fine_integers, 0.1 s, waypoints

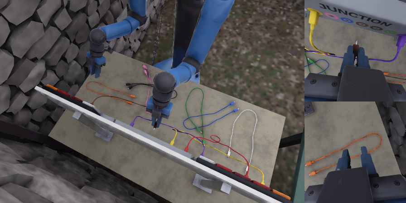R 530 -219 155, 53 0 -85, 0 -100 0, 26. L 586 251 270, 43 11 -90, 25 -97 0, 11. Base. Camera 743 393 1042, -27 -26 -93, -59 81 -5
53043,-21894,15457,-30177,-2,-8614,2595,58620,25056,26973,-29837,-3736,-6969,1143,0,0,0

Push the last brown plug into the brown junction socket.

52956,-21859,15394,-30177,-2,-8613,2595,60060,25248,26981,-30105,-2775,-7012,41,3,0,0
